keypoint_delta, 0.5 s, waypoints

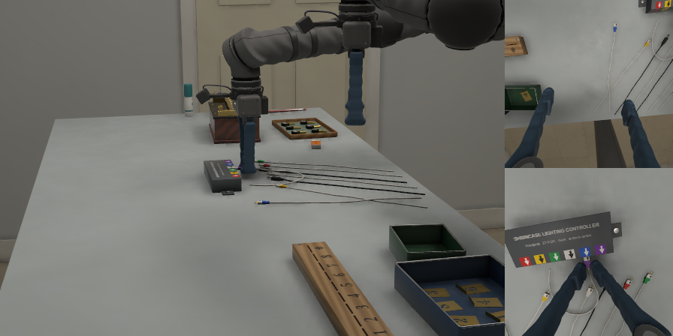R -17 461 1764, 0 100 0, -16 0 99, 11. L 180 289 1485, 0 100 0, 11 0 99, 124. Camera 1284, 0 26 97, 100 1 0

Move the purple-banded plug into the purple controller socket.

R504499500498501512502501490
